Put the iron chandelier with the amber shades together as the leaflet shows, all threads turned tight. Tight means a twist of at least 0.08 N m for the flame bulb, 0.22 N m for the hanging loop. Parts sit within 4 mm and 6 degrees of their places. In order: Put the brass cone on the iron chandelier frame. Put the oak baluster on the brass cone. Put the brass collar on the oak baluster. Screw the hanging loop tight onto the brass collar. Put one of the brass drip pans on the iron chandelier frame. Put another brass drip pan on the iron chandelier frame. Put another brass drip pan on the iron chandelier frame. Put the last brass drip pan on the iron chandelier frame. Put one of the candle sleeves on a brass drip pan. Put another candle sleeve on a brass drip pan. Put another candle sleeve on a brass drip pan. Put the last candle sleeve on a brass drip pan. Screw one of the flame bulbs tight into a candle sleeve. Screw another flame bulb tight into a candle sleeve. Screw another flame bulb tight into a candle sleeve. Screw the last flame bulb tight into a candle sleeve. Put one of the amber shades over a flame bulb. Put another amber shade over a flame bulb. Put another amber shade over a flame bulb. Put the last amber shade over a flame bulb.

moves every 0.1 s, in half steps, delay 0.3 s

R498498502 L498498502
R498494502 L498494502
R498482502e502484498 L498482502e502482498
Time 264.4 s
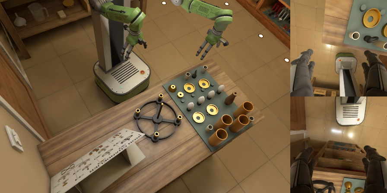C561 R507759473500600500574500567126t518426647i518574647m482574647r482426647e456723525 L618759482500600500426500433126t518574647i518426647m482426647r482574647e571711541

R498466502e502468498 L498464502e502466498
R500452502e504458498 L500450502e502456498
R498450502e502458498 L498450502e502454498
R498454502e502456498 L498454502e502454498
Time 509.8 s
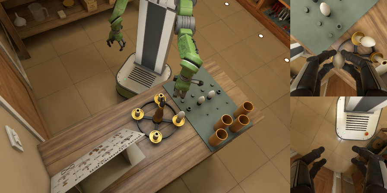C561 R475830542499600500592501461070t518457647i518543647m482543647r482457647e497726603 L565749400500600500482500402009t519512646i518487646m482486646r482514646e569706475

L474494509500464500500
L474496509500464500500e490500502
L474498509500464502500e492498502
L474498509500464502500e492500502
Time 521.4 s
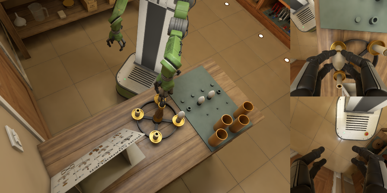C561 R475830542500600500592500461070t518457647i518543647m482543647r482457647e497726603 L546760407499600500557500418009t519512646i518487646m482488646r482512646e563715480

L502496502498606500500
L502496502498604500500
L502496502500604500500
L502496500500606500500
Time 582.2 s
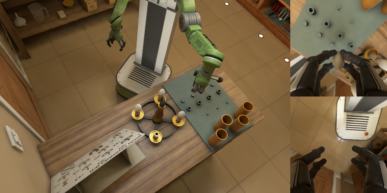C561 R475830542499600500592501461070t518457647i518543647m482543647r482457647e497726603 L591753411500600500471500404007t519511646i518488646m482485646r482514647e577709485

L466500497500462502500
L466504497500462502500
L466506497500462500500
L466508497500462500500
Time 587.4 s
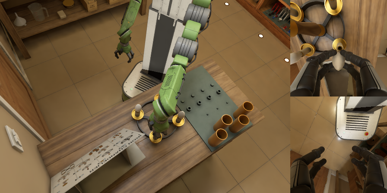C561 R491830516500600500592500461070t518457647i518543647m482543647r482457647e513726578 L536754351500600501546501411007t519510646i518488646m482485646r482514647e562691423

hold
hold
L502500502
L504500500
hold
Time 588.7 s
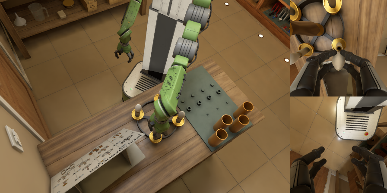C561 R491830516500600500592500461070t518457647i518543647m482543647r482457647e513726578 L537755351499600499546500411007t519510646i518488646m482485646r482514647e563693424

L508506504
L502508504
L500508504
L500508502
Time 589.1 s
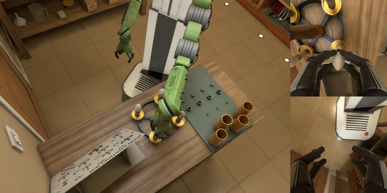C561 R491830516499600500592500461070t518457647i518543647m482543647r482457647e513726578 L539756351496600499546500411007t519510646i518488646m482485646r482514647e565696425

L500510502498500500500
L500510502
hold
L500504502
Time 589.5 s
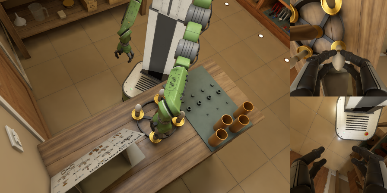C561 R491830516499600500592500461070t518457647i518543647m482543647r482457647e513726578 L539758351496600499546500411007t519510646i518488646m482485646r482514647e565697426

L500498502
hold
hold
hold
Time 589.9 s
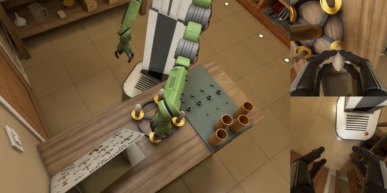C561 R491830516499600500592500461070t518457647i518543647m482543647r482457647e513726578 L539759351496600498546500411006t519510646i518488645m482486646r482514646e565697426

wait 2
L502500502500542500500t499493497i500511496m500513495r500487495
L502500500500582502500r500486494
L502500500500598502500i500512495m500514494
L502500502500600500500
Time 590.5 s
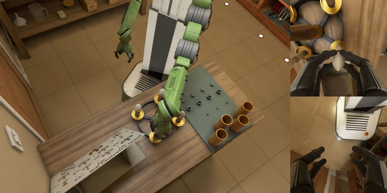C561 R491830516499600500592500461070t518457647i518543647m482543647r482457647e513726578 L539759351496600498546500411006t519510646i518488645m482486646r482514647e565697426

L502498502500600500500
L500498502500600500500
L500500502500600500500
L500498502500600500500
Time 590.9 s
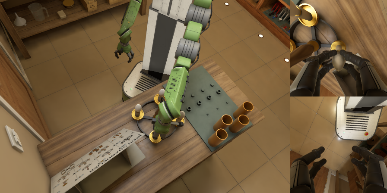C561 R491830516499600500592500461070t518457647i518543647m482543647r482457647e513726578 L539759351495600501489500401005t519510646i518489645m482486646r482514646e565694424

L502498502500600502500
L502500502500600502500
L502498502498600500500
L500498502498600500500
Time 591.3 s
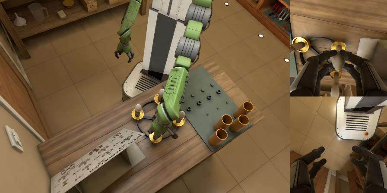C561 R491830516499600500592500461070t518457647i518543647m482543647r482457647e513726578 L539759351498600504425501434005t519510646i518489645m482486646r482514646e564689422

L500500502500600500500
L502498502500600500500
L502498504500600500500e496500504
L502500504500594500500t499493497i500511496m500513495
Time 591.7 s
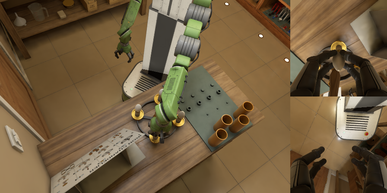C561 R491830516500600500592500461070t518457647i518543647m482543647r482457647e513726578 L539759351501600504401500512005t519510646i518489645m482486646r482514646e563685421

L502498502500560500500t499498498i500505498m500508497r500491496
L502498502500524500500t499506500i500496500m500498499r500501499
L504498502498504504500t499512501i500489501m500492501r500508500
L504496504494490506500t499512501i500488501m500490500r500509500
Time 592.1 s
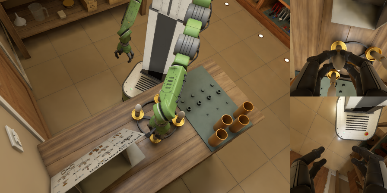C561 R491830516500600500592500461070t518457647i518543647m482543647r482457647e513726578 L539760351503600503434500575005t519510646i518489645m482486646r482514646e562684421

L504494504494454504500t500510501i500488502m500491501r500508501
L502496504498418502500t500504500i500495500m500496500r500504500
L500498504500400500500t501500500i500499500r500501500
L498500502500396500500t500499500m500501500
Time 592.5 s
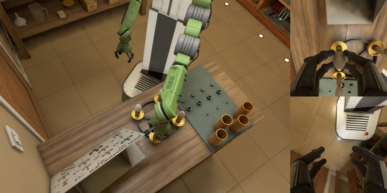C561 R491830516500600500592500461070t518457647i518543647m482543647r482457647e513726578 L539759351501600501441500580023t518520646i518481646m482480646r482520646e563686423

L498498502500396500500t500499500r500499500
L502498502500396500500
L502498504500398500500
L500498504500398500500
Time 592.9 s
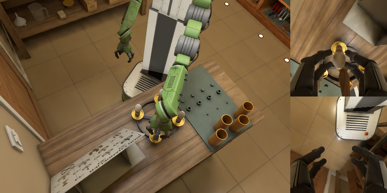C561 R491830516499600500592500461070t518457647i518543647m482543647r482457647e513726578 L539759351500600500403500525031t519524646i518476646m482476646r482524646e564690424

L500498502500398500500
L500498502500396500500
L500498502500396500500
L500498502500396500500
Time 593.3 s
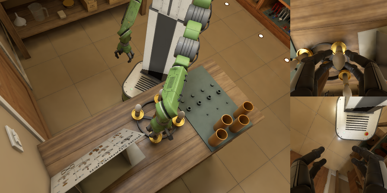C561 R491830516499600500592500461070t518457647i518543647m482543647r482457647e513726578 L539759351500600501413500450031t518523646i518477646m482477646r482523646e564692424

L502498502500398500500
L502500504500398500500
L500498504500396500500
L500498502500396500500
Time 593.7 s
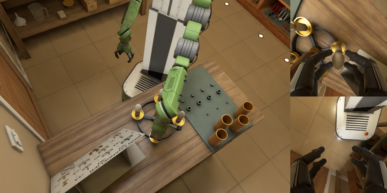C561 R491830516500600500592500461070t518457647i518543647m482543647r482457647e513726578 L539759351500600500473500404031t518523646i518477646m482477646r482523646e564694424

L500498502500398500500
L500498502500398500500
L500498504500396500500
L500498502500396500500
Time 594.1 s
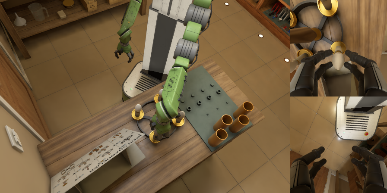C561 R491830516499600500592500461070t518457647i518543647m482543647r482457647e513726578 L539759351499600500548500412031t518523646i518477646m482477646r482523646e564695424

L502498502500396500500
L502498502500396500500
L502498502500396500500
L500498502500398500500
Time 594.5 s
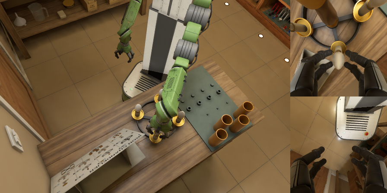C561 R491830516499600500592500461070t518457647i518543647m482543647r482457647e513726578 L539759351500600500595500470031t518523646i518477646m482477646r482523646e564696425

L500498502500398500500
L500498504500396500500
L500498502500396500500
L500498502500398500500t500497500i500502500m500502500r500498500
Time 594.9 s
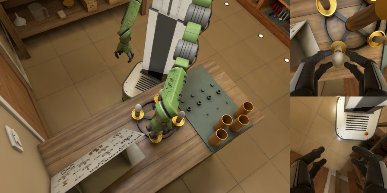C561 R491830516499600500592500461070t518457647i518543647m482543647r482457647e513726578 L539759351500600500589500545031t518523646i518477646m482477646r482523646e564697424

L502498504498398500500t500495500i500504500m500504500r500495500
L502498504498404500500
L500500504500438500500t500495500i500504500m500504500r500495500
Lt500495500i500504500m500504500r500495500
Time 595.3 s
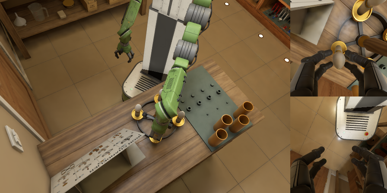C561 R491830516499600500592500461070t518457647i518543647m482543647r482457647e513726578 L539759351500600500532500595030t518523646i518477646m482478646r482523646e564696424

L500498502t500495500i500504500m500504500r500495500
Lt500501500i500504500m500504500r500495500
Lt500501500i500504500m500504500r500495500
Li500504500m500504500r500501500
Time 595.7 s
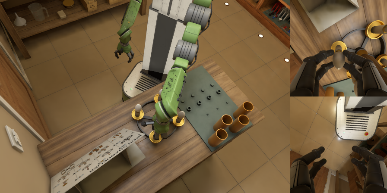C561 R491830516499600500592500461070t518457647i518543647m482543647r482457647e513726578 L539759351501600500486500599019t518517647i518481646m482482646r482517646e564697424

Li500499500m500505500r500501500
Lt500496498i500504498m500504498r500493497
Lt500492497i500509496m500508496r500487495
L500498506i500510496r500487495
Li500509497r500489496
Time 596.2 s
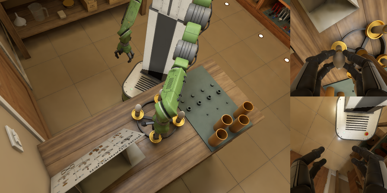C561 R491830516499600500592500461070t518457647i518543647m482543647r482457647e513726578 L539759351501600500487500599016t519517647i518485647m482487647r482515647e564697424

hold
Li500510497m500508497r500491497
hold
L502496502500522500500
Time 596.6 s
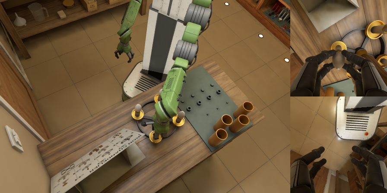C561 R491830516499600500592500461070t518457647i518543647m482543647r482457647e513726578 L539759351501600500487500599012t519514646i518486646m482487646r482512646e564698425

L502496502500564500500
L502496504500594500500
L500496504500602500500
L500496504500602500500t500494498i500512495m500510496r500489495
L502496504500602500500t500493497i500513494m500511495r500487494
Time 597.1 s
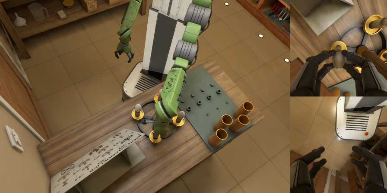C561 R491830516499600500592500461070t518457647i518543647m482543647r482457647e513726578 L539759351501600500499500600012t519514646i518486646m482488646r482512646e564697425

L502496504500604500500i500514494m500512495
L502496504500604500500
L502496504500604500500
L502496504500602500500t499494498
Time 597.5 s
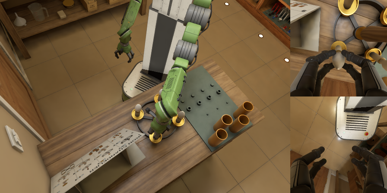C561 R491830516499600500592500461070t518457647i518543647m482543647r482457647e513726578 L539759351500600500575500566011t519513646i518486646m482488646r482511646e564697425

L502496504500602500500m500512495
L502496504500604500500
L502496504500604500500
L502496504500602500500
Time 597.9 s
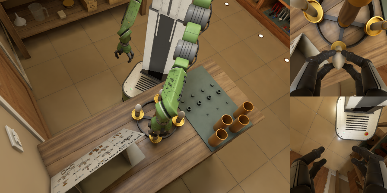C561 R491830516500600500592500461070t518457647i518543647m482543647r482457647e513726578 L539760351500600500600500495011t519513645i518486646m482488646r482511646e564697425

L502496504500602500500
L502496504498604500500
L502496504498604500500
L502496502500602500500
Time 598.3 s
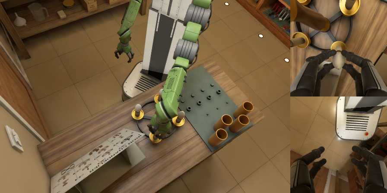C561 R491830516500600500592500461070t518457647i518543647m482543647r482457647e513726578 L539760351499600500568501427011t519513646i518486646m482488646r482511646e564695424

L502496502500602500500
L502496502500604500500
L502496502498604500500
L502496502498602500500
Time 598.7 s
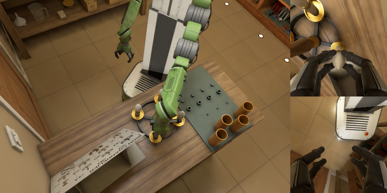C561 R491830516500600500592500461070t518457647i518543647m482543647r482457647e513726578 L539760351500600501498501400011t519513646i518487646m482488646r482512646e564694424

L502496502500602500500
L502496502500604500500e500494498
L502496502500604500500
L502496502500602500500
